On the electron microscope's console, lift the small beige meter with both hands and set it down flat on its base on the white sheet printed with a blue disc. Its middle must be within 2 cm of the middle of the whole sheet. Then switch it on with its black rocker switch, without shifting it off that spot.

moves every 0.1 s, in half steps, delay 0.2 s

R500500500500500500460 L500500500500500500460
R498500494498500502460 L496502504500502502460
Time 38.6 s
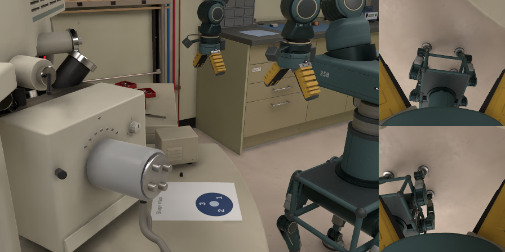C523 R519586584500600500444500583087e564469607 L562569473500600500444500583087e628469485

R495502488496502504460 L487508507502504506460
R492506477492502505500 L475514514503506510500
R487508467487502507460 L467520517503508514460
R483512457483504509460 L456526523503510518460
R480516448479506510460 L446534528504512522460
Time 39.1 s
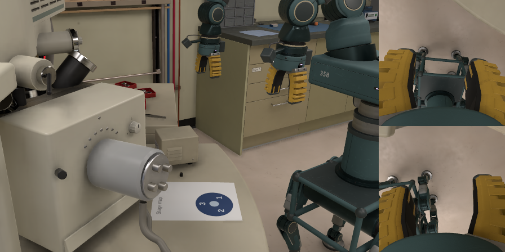C523 R518587579496600494445503583049e563471607 L557572476493600502448495585049e626471485

R473518440477506512460 L436540529506516527460
R469522431475506514500 L427546533506518531465
R465526427473508516500 L423550534506518533500
R463526431473508516500 L421552534506516531500
R465528433473506514500 L423552532506516529500
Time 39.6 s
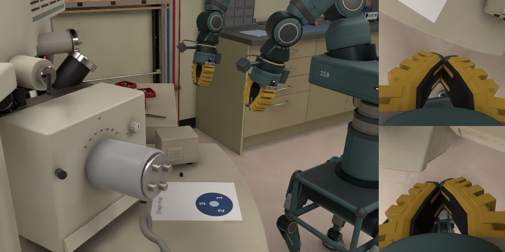C523 R510593562484595473449515585000e557478606 L539583484469595509464480591000e618482482

R465528435475506514500 L425550530506516529500
R466528441477506512500 L430548527506514527500
R470524448481504511500 L438544521504512522500
R471522456483504511500 L444538518504512520500
R475520458485504511500 L451534516505510518500
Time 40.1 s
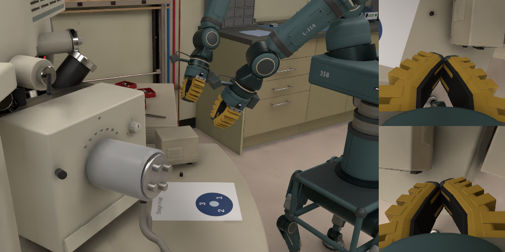C523 R501600545472584455451528583000e549492606 L519596491450584519483469594000e610503477

R479518466487502507500 L459530513503508516500
R482516471490502505500 L465526513501508514500
R484514479492502505500 L471520510501506510500
R489510481494502506500 L477516506501504508500
R493506489 L486510503
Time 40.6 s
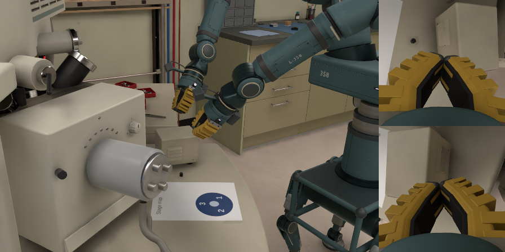C523 R495605536465577446451534580000e545502605 L508604495441577525495466594000e607520476

R496502496498500500500 L494504502
hold
hold
R500502500500500502500 L500500500
R494506498498500506500 L494506500500502506500
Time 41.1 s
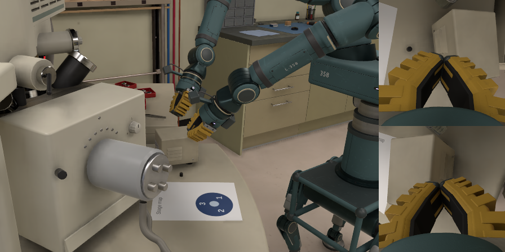C523 R494605534464575445451535580000e544504605 L506606495439575525496465594000e606523476

R486512495495500512500 L484512499499502514500
R477518492492498519500 L474520498496502520500
R473524490490496525500 L470524498496502526500
R473530492488498527500 L470528500496504530500
R479532490488498525500 L474532500496504530500
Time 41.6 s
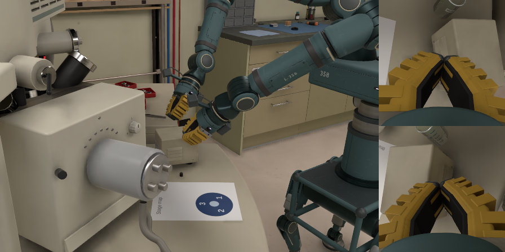C523 R490609533455566440445532577000e543512607 L501609495430567525503467594000e607532475

R485530491490498523500 L482532501496502526500
R490526493492498519500 L488528501496500520500
R497520490495498512500 L492520505497500512500
R501518486 L493516512
R501510486 L495508512
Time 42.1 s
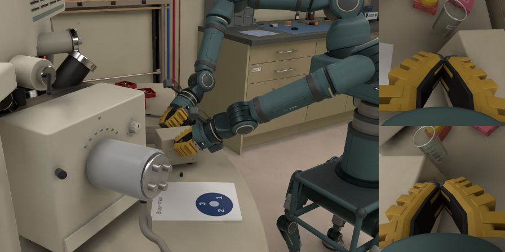C523 R486617530445552434438528574000e541527608 L496617496418552524511473596000e610551474

R503504490 L497504512
R505500486 L495500514
R506500480 L494500520
R508498477 L494498526
R508494473 L494494530
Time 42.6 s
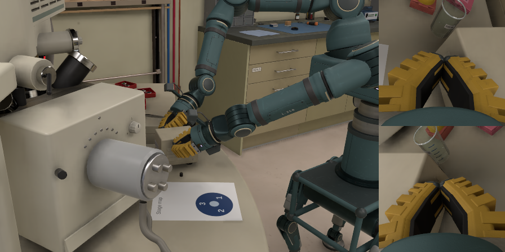C523 R486618528445552435438527574000e541528606 L495618497418552523510473596000e609552476

R508480473 L494482530
R510466473 L496468530
R510456473 L496458530
R510458473 L496460532
R510468473 L496472532
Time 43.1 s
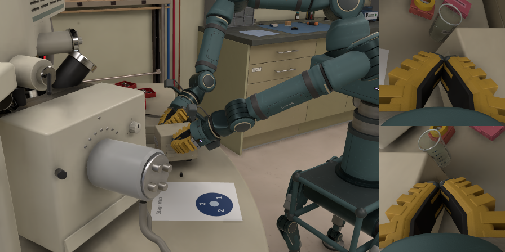C523 R486613528444552435439527574000e541523606 L495613497418552523510474596000e608545475

R510478473 L496482530
L496490530
hold
hold
R513492461 L498496520
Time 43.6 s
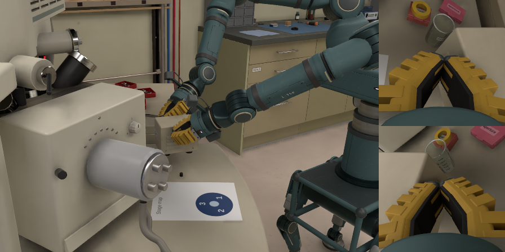C523 R486609528444552435439527574000e542519607 L495609497418552523510474596000e608541474

R518492449 L504494506
R525490436498496498500 L511494493504500500500
R528490424498494498500 L515494483504498500500
R531490410500494500500 L521492467502498500500
R534490398500492500500 L521492456502496500500
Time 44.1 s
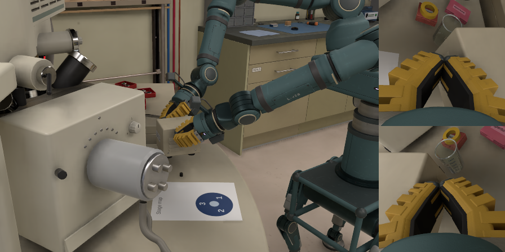C523 R489608521446552434437527573000e541518601 L498608490418552522509473596000e611541469

R535488384498490498500 L524492444502494500500
R533490378498490498500 L523492438502494500500
R531492378498492498500 L517494437502494500500
R529492380498492500500 L513498437502494500500
R527494388500492500500 L510500447502496500500
